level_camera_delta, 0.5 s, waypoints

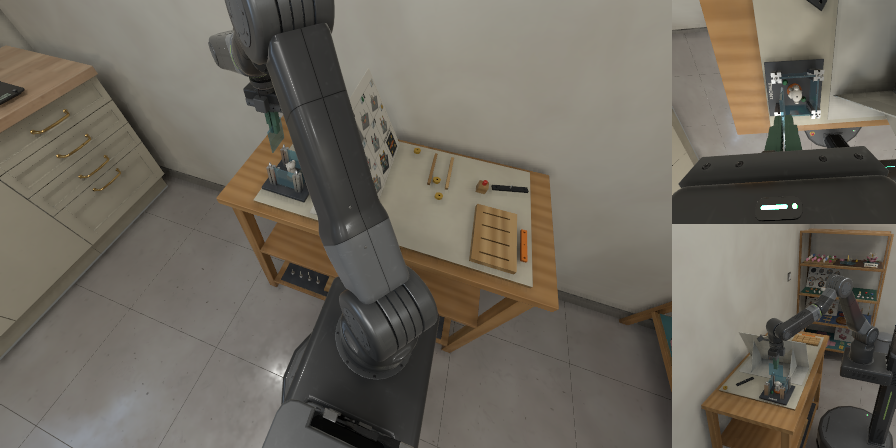R -177 510 688, 1 100 -1, 94 -1 -34, 3. Base. Camera 728, 0 82 57, 100 0 0

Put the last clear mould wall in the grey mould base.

R487541507501504501497 B500500500
